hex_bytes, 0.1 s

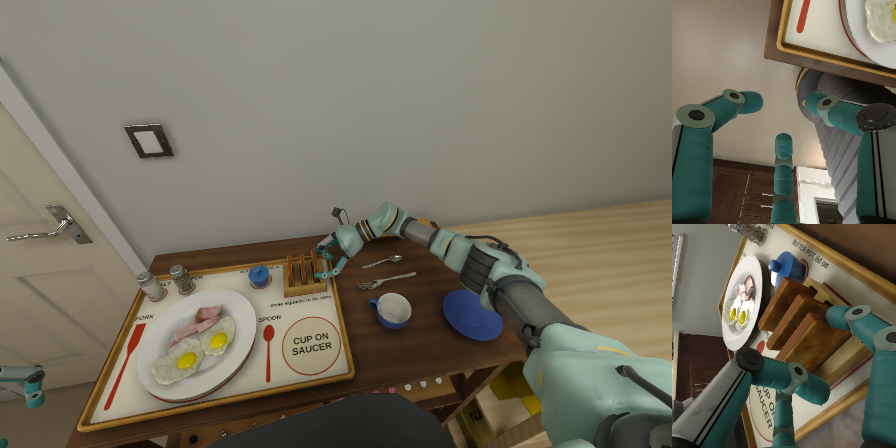R -63 548 501, -87 46 -17, 45 89 9, 68, tips 0 28 103, 42 25 147, -43 24 147. L -479 463 105, 0 100 1, 60 0 80, 44, tips 0 30 147, 26 -15 147, -26 -15 147. Base. Head -15 40. Camera 651, 0 65 76, 100 0 0

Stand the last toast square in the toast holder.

7FE81780A800800800A00800800800800800800800800800800800800800800800B12800800800800800800800800800800800800800800
